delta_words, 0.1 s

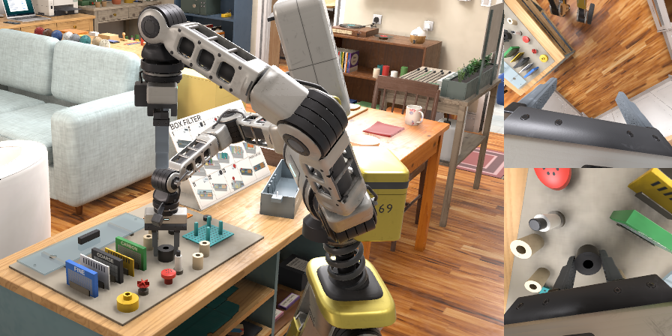R -193 844 1563, 0 100 0, -100 0 -10, 43. L -134 366 1038, 0 100 0, 12 0 -99, 110. Base. Camera 878, 2 35 94, 100 -5 0

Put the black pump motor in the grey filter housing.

R up 6 close 10 B500500500
